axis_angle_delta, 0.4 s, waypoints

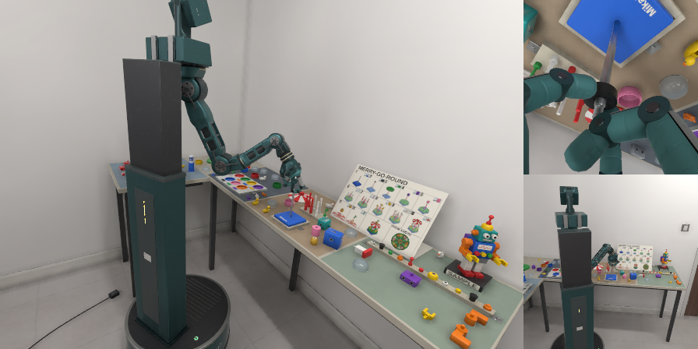R 280 -425 963, 30 -4 -95, 22 98 2, 29, tips 0 -22 144, -19 -11 99, -22 12 154. Base. Camera -745 -844 1391, 82 47 -32, 52 -85 9

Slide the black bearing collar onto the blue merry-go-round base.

position: 0.1 0.0 -7.8; rotation: -0.69 -0.73 0.01 11.8; gripper: 1.4; thumb: 0.0 0.6 -0.3; index: 0.0 0.0 0.0; middle: 1.0 -0.6 -0.4
